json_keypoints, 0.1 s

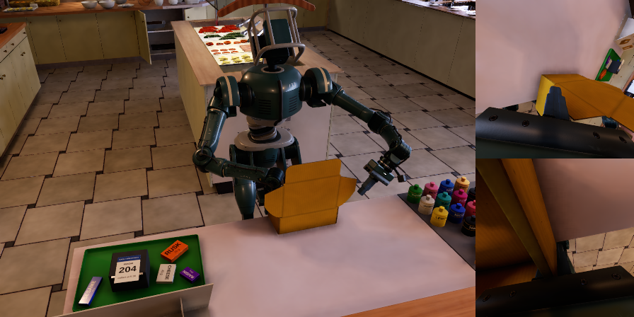R 402 -126 780, -27 -1 -96, 2 -100 0, 9. L 554 194 922, 1 -64 -77, 2 -77 64, 0. Base. Camera 1646 -544 1790, -84 20 -50, 24 97 -2
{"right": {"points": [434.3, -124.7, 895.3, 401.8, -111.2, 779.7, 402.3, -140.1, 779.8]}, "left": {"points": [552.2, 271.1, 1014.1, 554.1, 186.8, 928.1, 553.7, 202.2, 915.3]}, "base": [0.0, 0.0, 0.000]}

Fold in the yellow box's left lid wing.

{"right": {"points": [436.5, -125.1, 890.2, 400.8, -116.4, 775.5, 401.1, -136.4, 775.7]}, "left": {"points": [542.4, 249.2, 1012.9, 546.5, 164.3, 927.6, 546.3, 179.6, 914.7]}}
